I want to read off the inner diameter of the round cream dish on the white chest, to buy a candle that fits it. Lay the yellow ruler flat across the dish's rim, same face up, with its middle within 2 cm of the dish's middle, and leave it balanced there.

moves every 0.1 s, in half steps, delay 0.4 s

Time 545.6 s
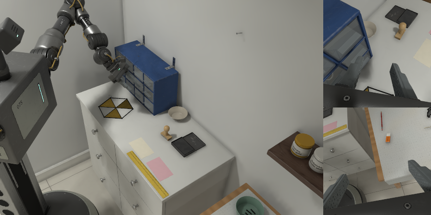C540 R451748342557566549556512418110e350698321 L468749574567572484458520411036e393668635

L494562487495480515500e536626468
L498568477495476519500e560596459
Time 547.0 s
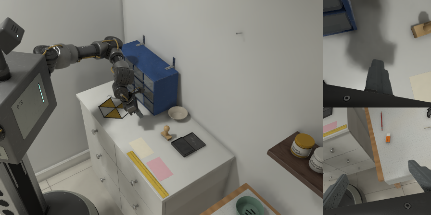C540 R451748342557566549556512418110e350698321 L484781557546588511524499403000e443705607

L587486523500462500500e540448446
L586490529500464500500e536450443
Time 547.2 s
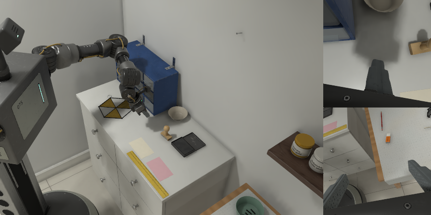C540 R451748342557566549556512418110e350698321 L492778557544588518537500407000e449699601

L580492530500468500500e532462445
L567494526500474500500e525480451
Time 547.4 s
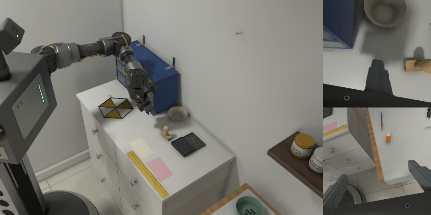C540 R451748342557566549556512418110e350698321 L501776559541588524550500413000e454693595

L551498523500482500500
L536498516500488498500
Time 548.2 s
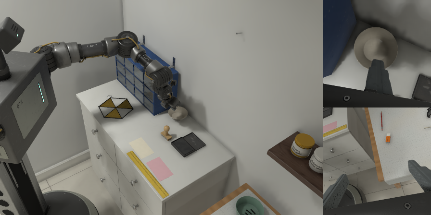C540 R451748342557566549556512418110e350698322 L523775567532588534573500432000e462686581

L514538525497500504500
L514560525495500505500
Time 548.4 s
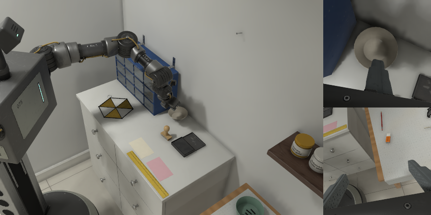C540 R451748342557566549556512418110e350698321 L523775567532588534573500432000e462686581

L511570516495500505500
L506566511
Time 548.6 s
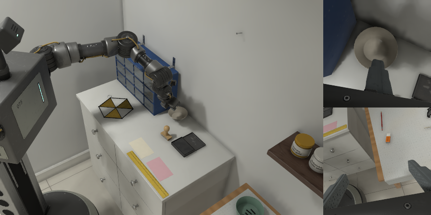C540 R451748342557566549556512418110e350698321 L523776568532589534573500432000e462687581

L503552505
L500532500
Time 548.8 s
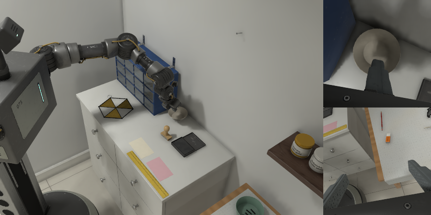C540 R451748342557566549556512418110e350698322 L525782571530590532573500432000e462691581

L498518500
L496508497
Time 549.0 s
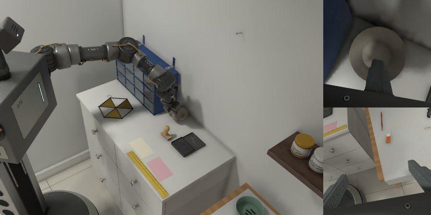C540 R451748342557566549556512418110e350698321 L526789572528591532573501432000e462696579

L495504495
L490504488
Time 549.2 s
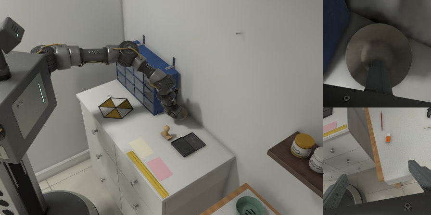C540 R451748342557566549556512418110e350698321 L526793572528591532573501432000e462698578

L487504482
L482504475498500502500
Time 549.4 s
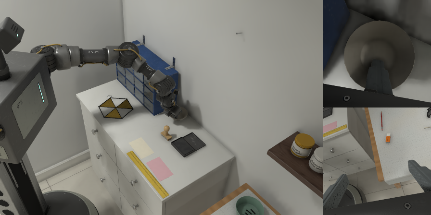C540 R451748342557566549556512418110e350698321 L526794572529590532573500432000e462699578

L478504472
L480504472
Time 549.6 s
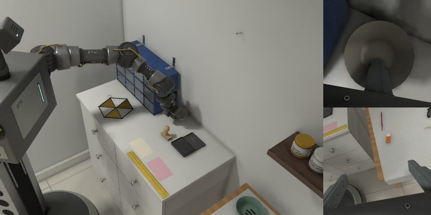C540 R451748342557566549556512418110e350698322 L525794571529590532573500432000e462699578

L482504475
L483504479
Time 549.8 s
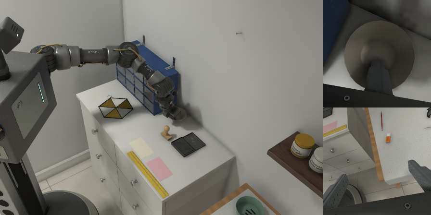C540 R451748342557566549556512418110e350698322 L523794568529590531573500432000e462699578

L487504484
L491504490
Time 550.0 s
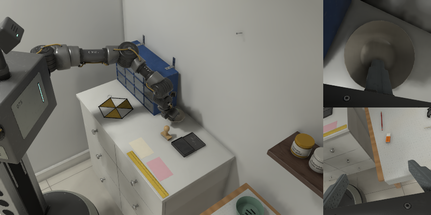C540 R451748342557566549556512418110e350698321 L521794566529590531573500432000e462699578

hold
hold
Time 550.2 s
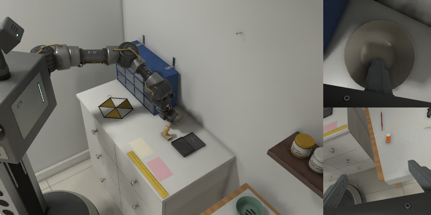C540 R451748342557566549556512418110e350698321 L520794563529590531573500432000e462699577

L500484500e502480502
L500460502
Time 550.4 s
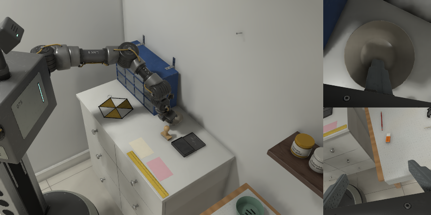C540 R451748342557566549556512418110e350698321 L519794562529590531573500432000e462699577

L500432498
R498498500 L500418490500502500540
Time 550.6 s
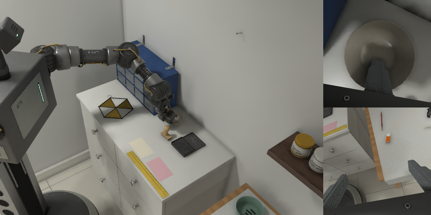C540 R451748342557566549556512418110e350698321 L519794562529590531573500432000e463699577

L504420466500514502540
L507434444497526504540
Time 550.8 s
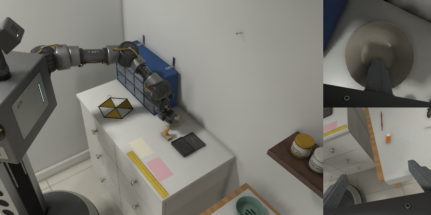C540 R451748342557566549556512418110e350698321 L519790562529591531573500432000e463695578

L508452430497534504536
L505466426497536504500
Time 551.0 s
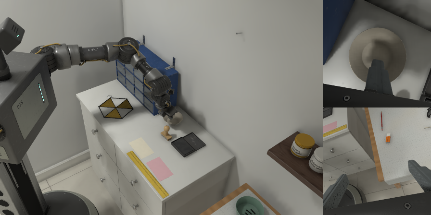C540 R451748342557566549556512418110e349698321 L519782561529591531573500431000e463690579

L500478427497538504500
L496484428497538506500
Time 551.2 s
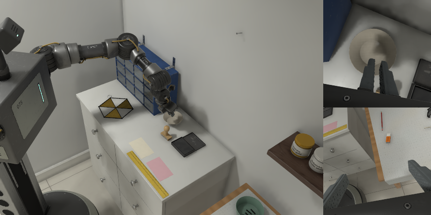C540 R451747342557566549556512418110e349698321 L520774556531591527566500425025e463686578

L494488428497538506500
L492490430497538504500
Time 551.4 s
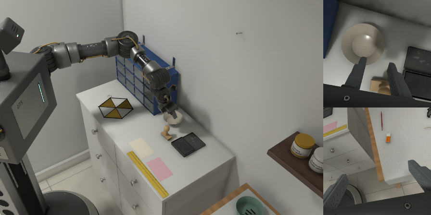C540 R451748342557566549556512418110e349698321 L520770548533592522556500417046e464683576

L489494433499538504500e506488479
L487496435499538506500e506488477
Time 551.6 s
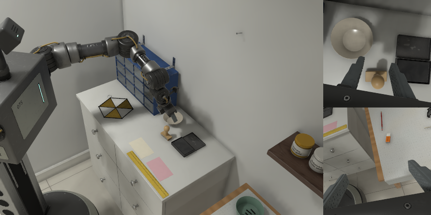C540 R451748342557566549556512418110e349698321 L520769540534593517543500410046e464682574

L485498435499538506500e506492477
L483498434499538506500
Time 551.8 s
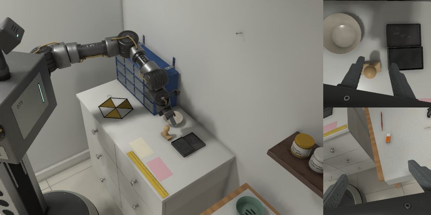C540 R451748342557566549556512418110e349698321 L519768533535593511530500405046e465681572

L480500438499536506500
L478502437499538504500
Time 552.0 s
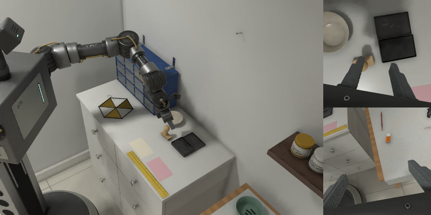C540 R451748342557566549556512418110e349698321 L518767526534594506516501401046e465680570

L478502439499538504500
L476502441499536504500
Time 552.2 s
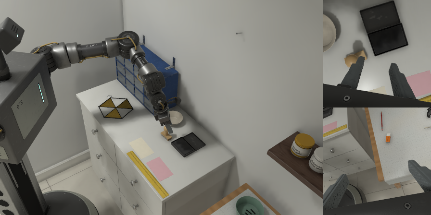C540 R451747342557566549556512418110e349698321 L516767519532595501502501400046e466679567

L472504440501538506500
L470506440501538506500
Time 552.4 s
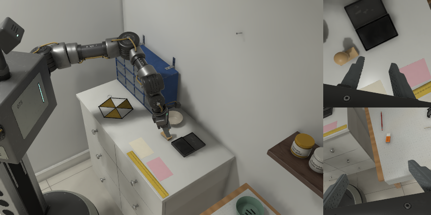C540 R451748342557566549556512418110e349698321 L514767512531595497488501401046e467679565

L470508440501538504500
L468510440501538504500
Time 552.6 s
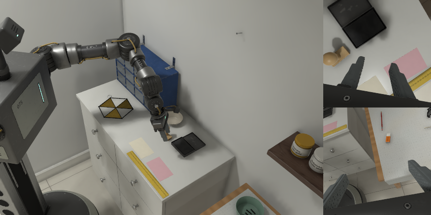C540 R451748342557566549556512418110e349698321 L511767505529596493475500403046e467679562

L463512441503538505500
L459514440503538505500
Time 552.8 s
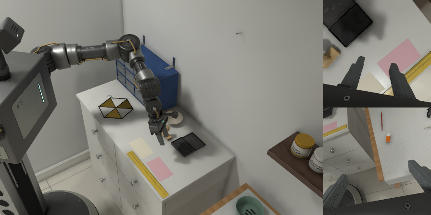C540 R451748342557566549556512418110e349698321 L508768499525596490461500408046e468680558

L457518440503536505500e502500452
L455524442501536504500
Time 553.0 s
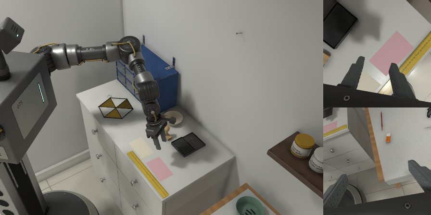C540 R451748342557566549556512418110e349698321 L505769492522597487449500414046e468680555

L460530451502532502500
L464536459502526502500
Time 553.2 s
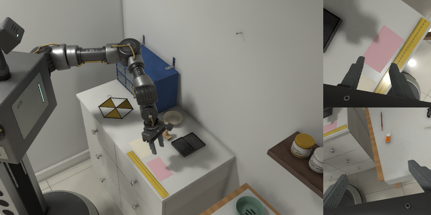C540 R451748342557566549556512418110e349698321 L500770486519597485437500422046e469680550

L476538474502514502500
L486536485500504500500
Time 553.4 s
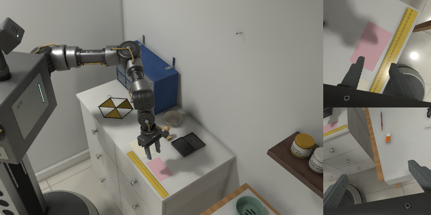C540 R451748342557566549556512418110e349698321 L496773480515598484427500432046e469681544

L493522495
hold
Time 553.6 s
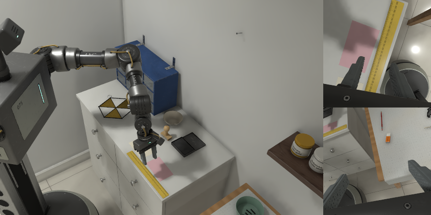C540 R451748342557566549556512418110e349698321 L492777475513598484421500439046e469683540

L500500502
hold
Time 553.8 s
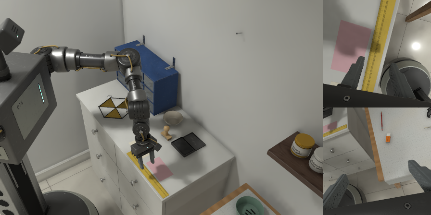C540 R451748342557566549556512418110e349698321 L490781473512598484419500441046e469686538

L500504500
L507514495
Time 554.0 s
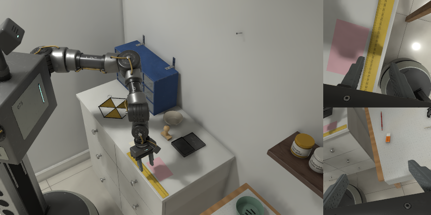C540 R451748342557566549556512418110e349698321 L490782473512598483419500441046e469687538

L514528492
L515540493500502500500
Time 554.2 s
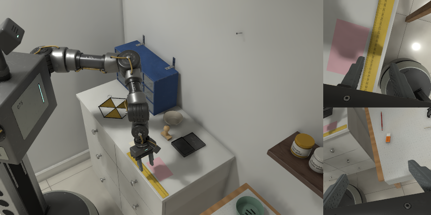C540 R451748342557566549556512418110e349698321 L490782473512598483419500441046e469687538

L514548492
L509546495
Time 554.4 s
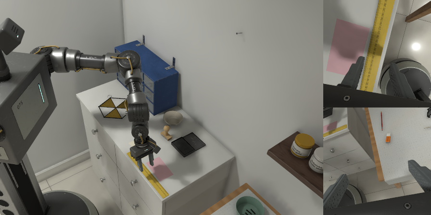C540 R451748342557566549556512418110e349698321 L490783473512598483419500441046e469688538

L504536499
L500522500
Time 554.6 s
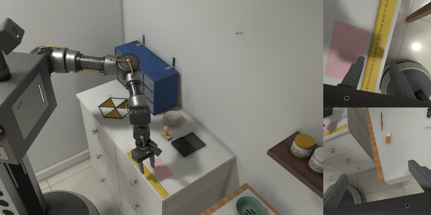C540 R451748342557566549556512418110e349698321 L492787472512598483419500441046e469691536

L500512500
L500506500
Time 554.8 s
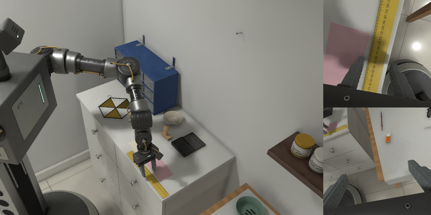C540 R451748342557566549556512418110e349698321 L493792471512598483419500442046e468695534

hold
hold
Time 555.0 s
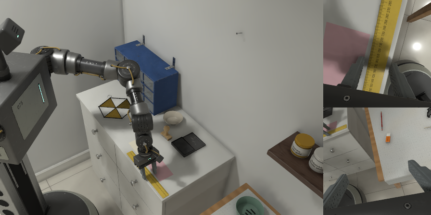C540 R451748342557566549556512418110e349698321 L493795471512598483419500442046e468696534

L500504502500500502460
L500504502500500500460
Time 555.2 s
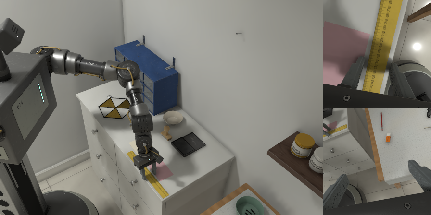C540 R451747342557566549556512418110e349698321 L493795471512598483419500442047e468697533

L500504500500500500460
L498504500500500500490
L500504500500500502490
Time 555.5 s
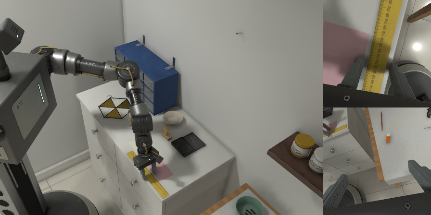C540 R451748342557566549556512418110e349698321 L493795471512598483419500442046e468697534

L500504500500500502490
hold
